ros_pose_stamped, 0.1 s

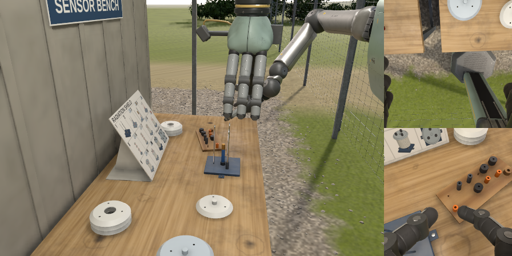R 579 -380 189, 72 -18 -66, -22 -98 3, 22, tips 0 -21 145, 23 99 132, 0 19 147, -23 103 129. L 446 351 497, 0 0 -100, 0 -100 0, 126, tips 0 76 145, 23 -74 147, 0 -74 147, -23 -74 147. Base. Camera 398 915 660, 25 -89 -38, -96 -26 0
right_pose: {position: {x: 0.5788, y: -0.3797, z: 0.1892}, orientation: {x: 0.907, y: -0.094, z: 0.406, w: 0.059}}
right_gripper: {position: 0.0220}
right_thumb: {thumb_x: 0.0000, thumb_y: -0.0209, thumb_z: 0.1450}
right_index: {index_x: 0.0230, index_y: 0.0989, index_z: 0.1324}
right_middle: {middle_x: 0.0000, middle_y: 0.0188, middle_z: 0.1468}
right_ring: {ring_x: -0.0230, ring_y: 0.1028, ring_z: 0.1290}
left_pose: {position: {x: 0.4461, y: 0.3509, z: 0.4966}, orientation: {x: 1.000, y: -0.001, z: 0.000, w: 0.002}}
left_gripper: {position: 0.1261}
left_thumb: {thumb_x: 0.0000, thumb_y: 0.0757, thumb_z: 0.1449}
left_index: {index_x: 0.0230, index_y: -0.0740, index_z: 0.1466}
left_middle: {middle_x: 0.0000, middle_y: -0.0740, middle_z: 0.1466}
left_ring: {ring_x: -0.0230, ring_y: -0.0740, ring_z: 0.1466}
base: {forward: 0.0000, left: 0.0000, turn_left: 0.000}

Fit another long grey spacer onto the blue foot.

right_pose: {position: {x: 0.6164, y: -0.4095, z: 0.1653}, orientation: {x: 0.908, y: -0.088, z: 0.404, w: 0.059}}
right_thumb: {thumb_x: 0.0000, thumb_y: -0.0203, thumb_z: 0.1453}
right_index: {index_x: 0.0230, index_y: 0.1029, index_z: 0.1285}
right_middle: {middle_x: 0.0000, middle_y: 0.0187, middle_z: 0.1469}
right_ring: {ring_x: -0.0230, ring_y: 0.1022, ring_z: 0.1293}
left_pose: {position: {x: 0.4479, y: 0.3517, z: 0.4963}, orientation: {x: 1.000, y: -0.001, z: -0.001, w: 0.002}}
base: {forward: 0.0001, left: 0.0000, turn_left: 0.000}
